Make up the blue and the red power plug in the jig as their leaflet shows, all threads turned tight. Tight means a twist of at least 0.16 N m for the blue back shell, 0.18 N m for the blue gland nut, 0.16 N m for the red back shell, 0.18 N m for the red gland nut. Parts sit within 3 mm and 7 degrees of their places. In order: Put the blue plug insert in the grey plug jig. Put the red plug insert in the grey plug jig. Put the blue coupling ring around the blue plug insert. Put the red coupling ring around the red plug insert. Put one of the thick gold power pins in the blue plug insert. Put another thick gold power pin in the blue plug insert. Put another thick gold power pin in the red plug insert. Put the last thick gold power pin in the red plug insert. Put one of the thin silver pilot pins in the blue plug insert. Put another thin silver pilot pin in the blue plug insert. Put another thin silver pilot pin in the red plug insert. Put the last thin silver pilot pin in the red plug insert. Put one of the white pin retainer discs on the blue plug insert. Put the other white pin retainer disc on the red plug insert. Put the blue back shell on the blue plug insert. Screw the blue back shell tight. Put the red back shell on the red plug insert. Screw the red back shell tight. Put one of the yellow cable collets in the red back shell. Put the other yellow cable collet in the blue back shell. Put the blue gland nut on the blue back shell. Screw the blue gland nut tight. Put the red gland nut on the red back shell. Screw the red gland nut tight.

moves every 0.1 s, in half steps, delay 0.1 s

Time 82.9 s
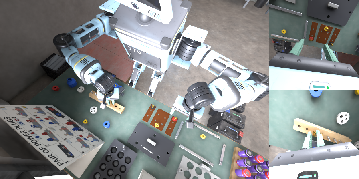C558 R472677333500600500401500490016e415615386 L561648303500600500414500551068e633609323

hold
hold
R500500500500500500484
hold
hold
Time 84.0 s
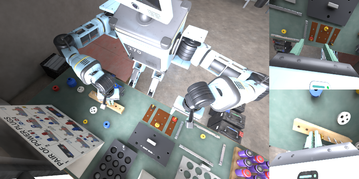C558 R472674333500600500401500490006e415612386 L561648303500600500414500551068e633609323

R490438517
R475436547
R459440577500498500500
R449452594
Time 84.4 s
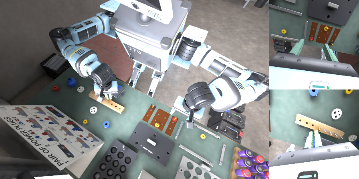C558 R468661341500600499401500489006e408605394 L561648302500600500414500551068e633609323

R445466604e438478586
R443476605e441484595
R443484605502498500500e443492603
R443496605
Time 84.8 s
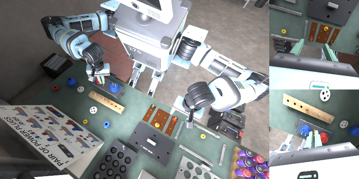C558 R456654362500600499401500489006e395602415 L561648303500600500414500551068e633609323

R448506600
R464526570
R483542534
R494540511
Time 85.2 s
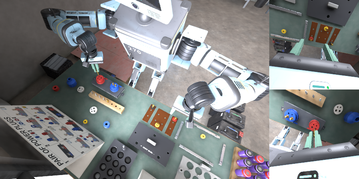C558 R447657380500600499401500488006e388606431 L561648303500600500414500551068e633609323

R498526502
hold
hold
hold
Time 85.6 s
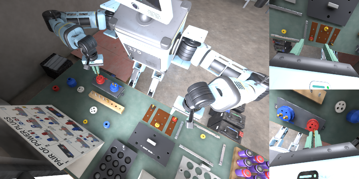C558 R447661381500600500401500488006e388608432 L561648303500600500414500551068e633609323

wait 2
R500504500
R500506500
R502508500
hold
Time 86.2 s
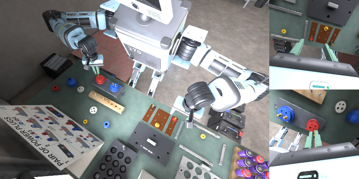C558 R447662381500600500401500488006e388609432 L561648303500600500414500551068e633609323

R500502500
R500502500
R500504500
R500504500
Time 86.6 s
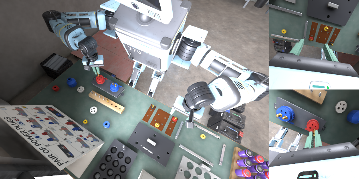C558 R447663381500600500401500488006e388609431 L561648303500600500414500551068e633609323

R500504500
R500504500
R500506500
R500508500
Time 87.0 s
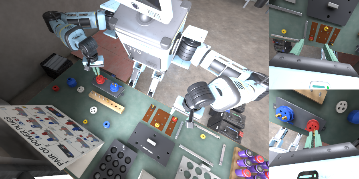C558 R447664381500600500401500488006e388610431 L561648303500600500414500551068e633609323

R500510500
R500510500
R500510500
R500510500
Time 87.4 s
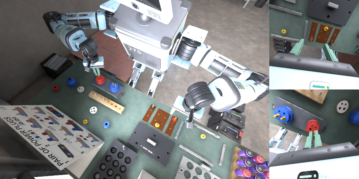C558 R447666381500600500401500488006e388611431 L561648303500600500414500551068e633609323

R500510500
R500510500
R500510500
R500510500
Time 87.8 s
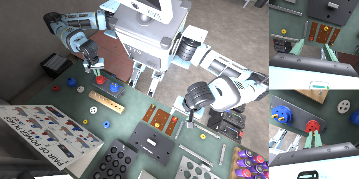C558 R447668381500600500401500488006e388612431 L561648303500600500414500551068e633609323

R500510500
R500510502
R500510502
R500510500
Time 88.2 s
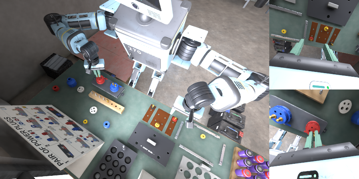C558 R447670381500600500401500488006e388613431 L561648303500600500414500551068e633609323

R500508500e500496500
R500506500
R500504500
hold
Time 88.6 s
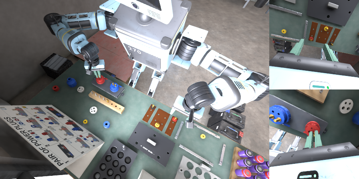C558 R447672381500600500401500488006e388613431 L561648303500600500414500551068e633609323

R500500500
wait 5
R500500500500500500510
R500500500500500500507
hold
hold
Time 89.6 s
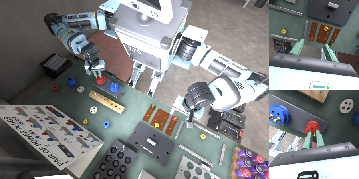C558 R447672381500600500401500488013e388613431 L561648303500600500414500551068e633609323

hold
hold
R503472492
R509446479
R524444441
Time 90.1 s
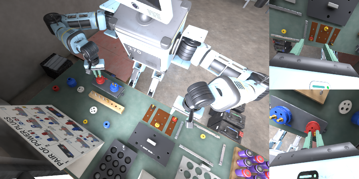C558 R448665377500600500401500488013e389610429 L561648303500600500414500551068e633609323

R540458402502500500503
R548472381e550478384
R551484378500502500500e562482387
R551494380
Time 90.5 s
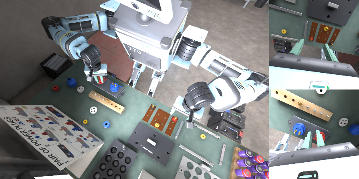C558 R457660355500600501401500489016e399606406 L561648302500600500414500551068e633609323

R548504387
R535528418
R519548452
R507546481
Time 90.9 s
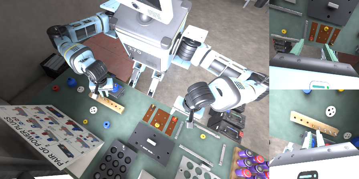C558 R465664337500600501401500489016e410609391 L561648302500600500414500551068e633609323

R501528496
R500514500
hold
hold
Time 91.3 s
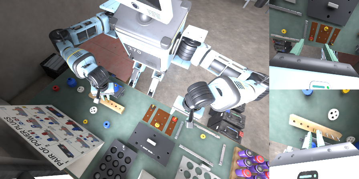C558 R465668337500600500401500489016e410611391 L561648303500600500414500551068e633609323

hold
hold
R500520502
R499540504
R498544502e500516500
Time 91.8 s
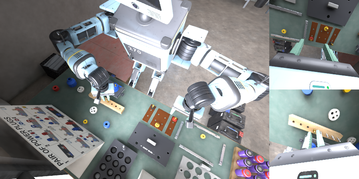C558 R465673337500600500401500489016e410614391 L561648303500600500414500551068e633609323

R498534500
R500518500
R502506500
hold
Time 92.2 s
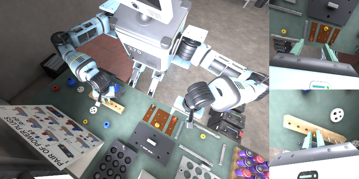C558 R465677337500600500401500489016e410615391 L561648303500600500414500551068e633609323

hold
R500500500500500500484
hold
hold
hold
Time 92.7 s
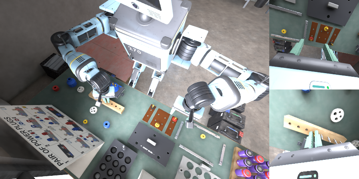C558 R465677337500600500401500489006e410615391 L561648303500600500414500551068e633609323

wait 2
R500478500
R500456502
R494444511
R490444531
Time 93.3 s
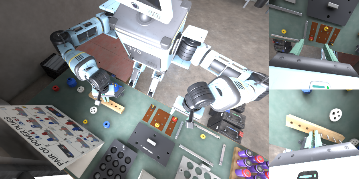C558 R465671338500600500401500489006e409612392 L561648303500600500414500551068e633609323

R477444562
R467450590e448468568
R463456606
R461462610
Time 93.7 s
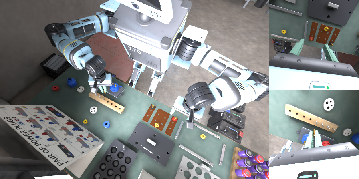C558 R460660352500600499401500489006e399605405 L561648303500600500414500551068e634609323

R461472612
R463484606502498500500
R476512575
R486534541502500500500
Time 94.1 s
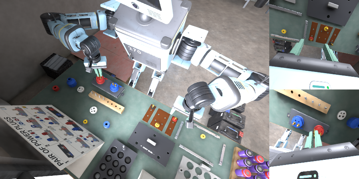C558 R452655375500600499401500488006e391605424 L561648303500600500414500551068e634609323

R494536515
R497524504e499504504
R500512502
hold
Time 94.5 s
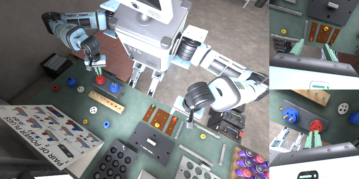C558 R451661378500600500401500488006e390607426 L561648303500600500414500551068e633609323

hold
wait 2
R500502498
R500506498
R500508500
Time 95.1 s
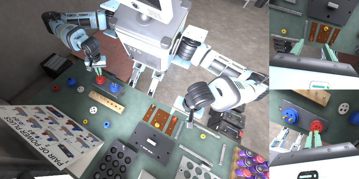C558 R451662378500600500401500488006e390608426 L561648303500600500414500551068e633609323

hold
R500504500
R500504500
R500504500
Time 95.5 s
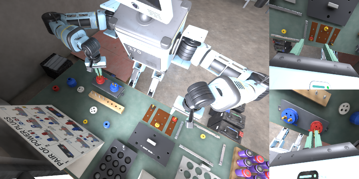C558 R451663378500600500401500488006e390608426 L561648303500600500414500551068e633609323

R500504500
hold
R500504500
R500506500
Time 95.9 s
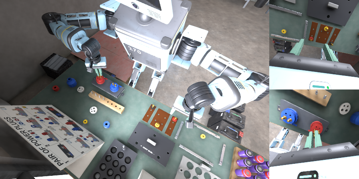C558 R451664378500600500401500488006e390609426 L561648303500600500414500551068e633609323

R500508500
R500508500
R500510500
R500510500
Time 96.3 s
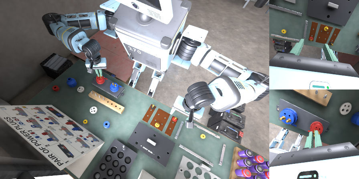C558 R451666378500600500401500488006e390610426 L561648303500600500414500551068e633609323

R500510500
R500510500
R500510500
R500510500
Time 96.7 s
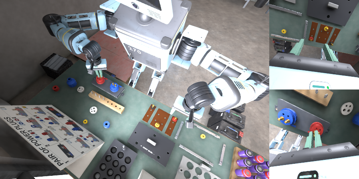C558 R451668378500600500401500488006e390611426 L561648303500600500414500551068e633609323

R500510500
R500510500
R500510500
R500510500
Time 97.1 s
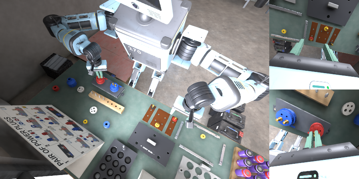C558 R451670378500600500401500488006e390612426 L561648303500600500414500551068e633609323

R500510500
R500510500
R500506500
R500504500
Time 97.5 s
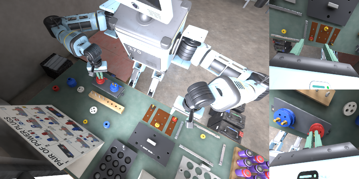C558 R451672378500600500401500488006e390613426 L561648303500600500414500551068e633609323

hold
R500502500
R500500500
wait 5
R500500500500500500510
R500500500500500500507
hold
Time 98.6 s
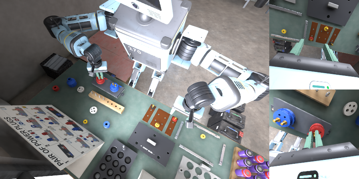C558 R451672378500600500401500488013e390614425 L561648303500600500414500551068e633609323

hold
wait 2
R501476496
R504452484
R511448449
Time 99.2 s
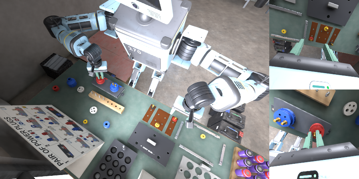C558 R451669378500600500401500488013e390611424 L561648303500600500414500551068e633609323

R520460414
R523472392
R524482386
R523494388e549490420
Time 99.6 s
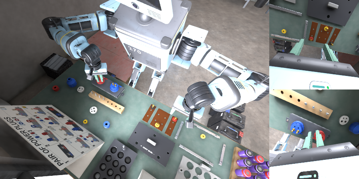C558 R455661359500600501401500488013e398608407 L561648303500600500414500551068e633609323

R522506398498502500500
R513524433
R504540470
R499538492
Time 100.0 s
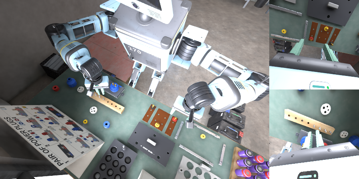C558 R459664341500600501401500489013e405610397 L561648302500600500414500551068e633609323

R500526500
hold
hold
hold
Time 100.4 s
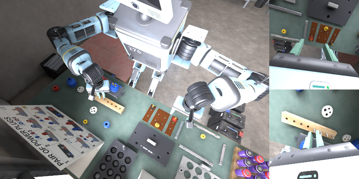C558 R459668340500600500401500489013e405612396 L561648303500600500414500551068e633609323

hold
hold
R500522502
R500542502
R498546502
